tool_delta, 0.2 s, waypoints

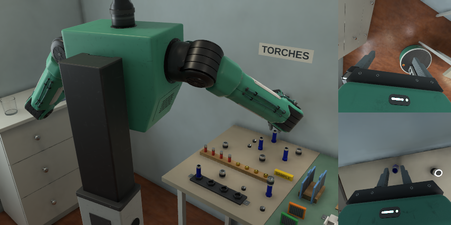R 510 803 1411, 21 95 25, 75 1 -66, 34. L -391 668 1564, 0 100 0, 89 0 -45, 110. Base. Camera 1661, -2 44 90, 100 4 0

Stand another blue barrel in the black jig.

R495500515 L500500500500500500500 B500500500
